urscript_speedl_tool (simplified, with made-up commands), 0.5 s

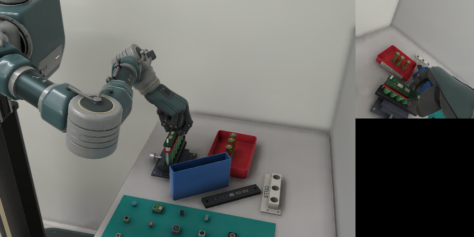R -7 642 958, 3 100 2, 96 -2 -28, 20, tips 15 30 124, 24 64 125, 7 65 125, -10 43 56, -22 42 51. Base. Camera 1568, 0 54 84, 100 0 0

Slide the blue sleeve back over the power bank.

speedl(in_tool([-0.003, 0.004, -0.056, 0.00, -0.02, 0.03]), a=5)
rq_move(128)
set_thumb([0.000, -0.026, 0.000])
set_index([0.000, 0.027, 0.000])
set_middle([0.000, 0.024, 0.000])
set_ring([0.000, -0.004, 0.010])
set_little([0.000, -0.003, 0.007])
set_base([0.000, 0.000, 0.000])
